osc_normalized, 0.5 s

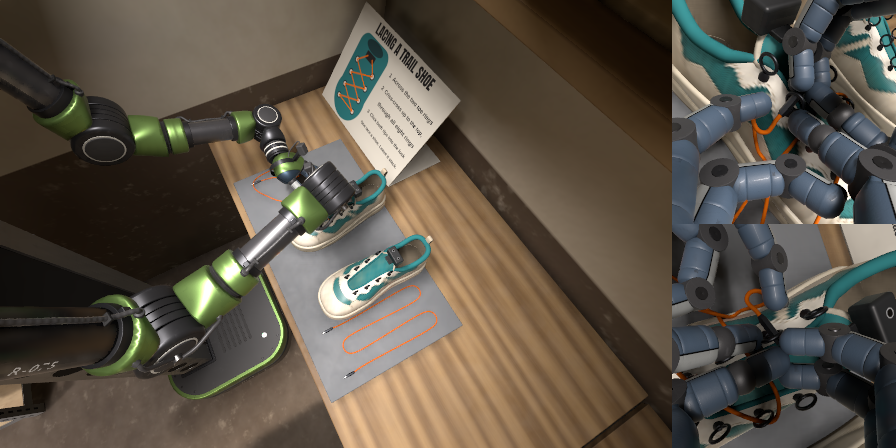R 531 -32 107, 51 25 -82, 85 -31 43, 0, tips 0 -5 128, 12 6 131, -12 3 129. L 520 -3 101, 50 -75 -43, -74 -63 25, 0, tips 0 11 146, 12 -17 146, -12 21 97. Base. Camera 356 -367 800, 19 36 -91, 88 -47 0

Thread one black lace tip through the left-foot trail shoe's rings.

[0.001, -0.008, 0.003, -0.020, 0.004, 0.000, 1.00, 0.000, 0.000, 0.000, 0.000, 0.000, 0.000, 0.000, 0.000, 0.006, 0.000, 0.000, 0.000, 0.000, 0.000, 0.000, 1.00, 0.000, 0.006, -0.014, 0.000, 0.000, 0.000, 0.000, 0.000, 0.000, 0.000, 0.000, 0.000]
